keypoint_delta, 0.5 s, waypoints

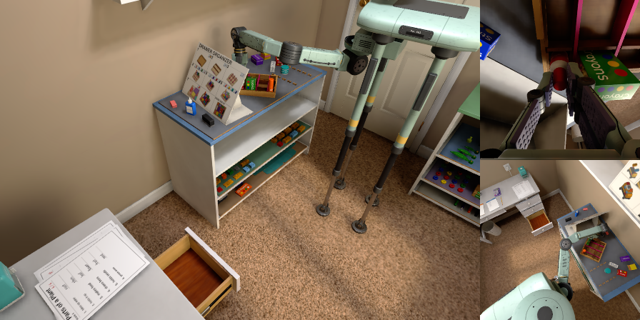R 11 853 1563, 5 96 -26, 98 -9 -15, 17. Base. Camera 1695, 0 69 72, 100 -1 0

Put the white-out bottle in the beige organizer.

R500506500485501502515499498 B500500500
